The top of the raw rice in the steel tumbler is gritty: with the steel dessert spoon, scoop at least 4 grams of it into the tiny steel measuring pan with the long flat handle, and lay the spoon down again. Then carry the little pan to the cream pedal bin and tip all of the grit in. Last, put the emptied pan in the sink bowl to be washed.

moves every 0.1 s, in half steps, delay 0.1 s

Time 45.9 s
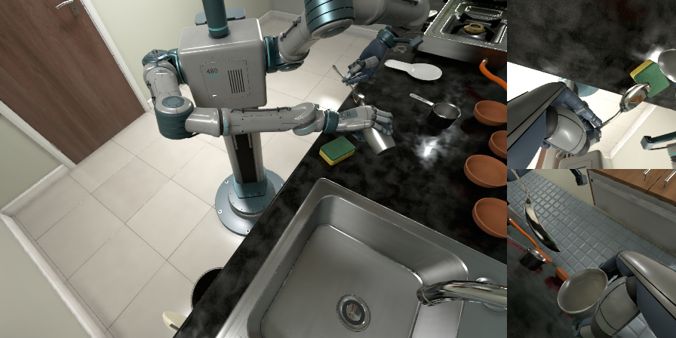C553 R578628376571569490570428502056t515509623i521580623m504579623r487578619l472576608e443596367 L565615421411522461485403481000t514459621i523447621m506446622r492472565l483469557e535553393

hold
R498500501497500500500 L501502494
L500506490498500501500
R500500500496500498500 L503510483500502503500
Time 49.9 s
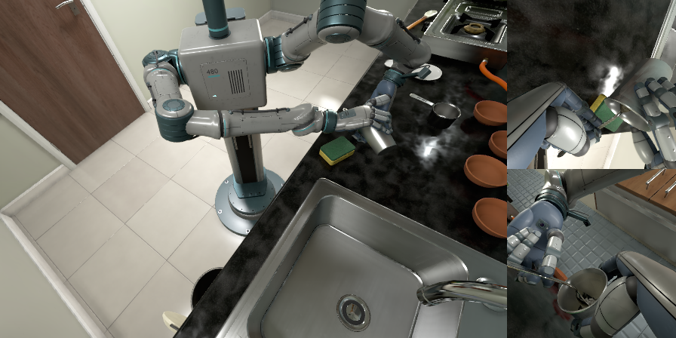C553 R578628376573567485568427507056t515509623i521580623m504579623r487578619l472576608e442598367 L572632394410514458476405519000t514459621i523447621m506446622r492472565l483469557e542556393

L495496516
L497496512
L496496508
L498498504
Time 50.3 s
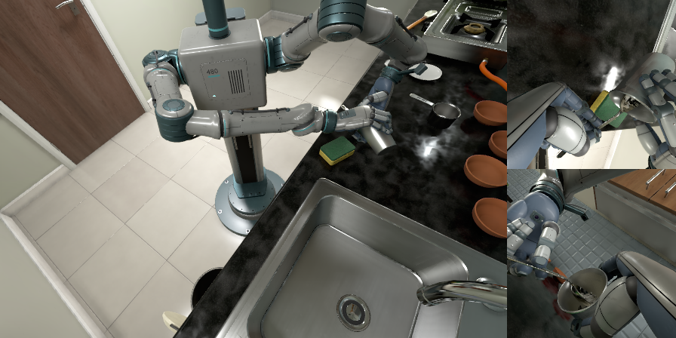C553 R578628376573567485568427507056t515509623i521580623m504579623r487578619l472576608e442598367 L571631397411514458476405520000t514459621i523447621m506446622r492472565l483469557e542556393

hold
Rr501496500
hold
hold
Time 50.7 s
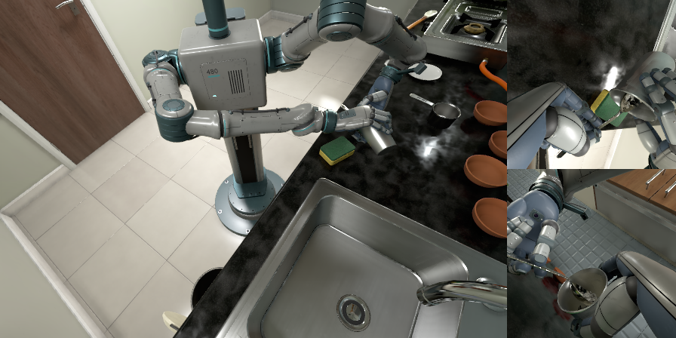C553 R578628376573567485568427507056t515509623i521580623m504579623r487578619l472576608e442598367 L571631397410514458476405520000t514459621i523447621m506446622r492472565l483469557e542555394

L500500503
L497498507
L495496511
L495496514
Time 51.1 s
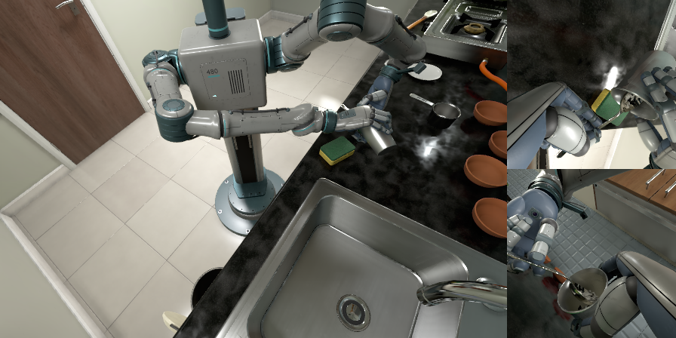C553 R578628376573567485568427507056t515509623i521580623m504579623r488578620l472576608e442598367 L571631398410514458476405520000t514459621i523447621m506446622r492472565l483469557e542555394

L493496517501500502500e502504496
L491494521
L492492526503502500500
L491492529503502500500
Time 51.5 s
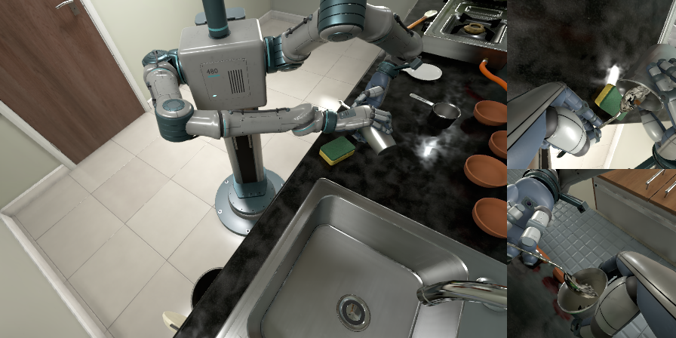C553 R578628376573567485568427507056t515509623i521580623m504579623r488578620l472576608e442598367 L569630402410514458476405519000t514459621i523447621m506446622r492472565l483469557e542556393

L489492530504500502500
L488490528
L488490531504500502500e500504497
L489490530e502506496
